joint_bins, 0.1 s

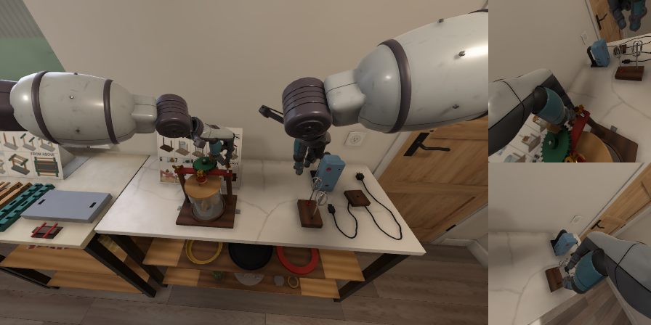R joints 133 40 -119 131 75 -93 132, 552 -154 318, 0 1 -100, 70 -71 0, 10, tips 21 36 154, 23 80 155, 9 54 93. L joints 121 54 -116 121 68 -38 39, 630 106 266, 7 -6 -100, -76 64 -10, 0, tips 22 -49 153, 25 -67 155, 9 -56 79. Torso joints 547. Base. Head 4 41. Camera 141 5 675, 76 5 -65, 6 -100 0

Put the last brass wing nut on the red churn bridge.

128 128 128 128 128 128 128 22 128 128 128 128 128 128 128 128 128 127 128 128 128 127 128 128 1 128 128 128 128 128 128 128 128 128 128 128 128 128 128 128
